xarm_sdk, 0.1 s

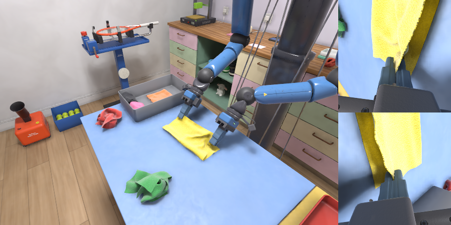R 421 -157 34, 68 7 -73, 72 7 69, 2. L 415 57 35, 69 2 -73, -73 -2 -69, 5. Base. Camera 850 402 607, -42 -66 -62, -83 56 -3
right.set_servo_cartesian([421.5, -157.1, 33.9, 136.6, -0.3, 95.7])
right.set_gripper_position(17)
left.set_servo_cartesian([415.3, 57.5, 34.9, -136.7, -0.1, -88.3])
left.set_gripper_position(49)
base.move(0.0, 0.0, 0.0)

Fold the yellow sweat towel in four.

right.set_servo_cartesian([419.1, -156.8, 31.4, 136.2, -0.3, 95.7])
right.set_gripper_position(0)
left.set_servo_cartesian([413.2, 57.4, 32.0, -136.3, -0.1, -88.3])
left.set_gripper_position(3)
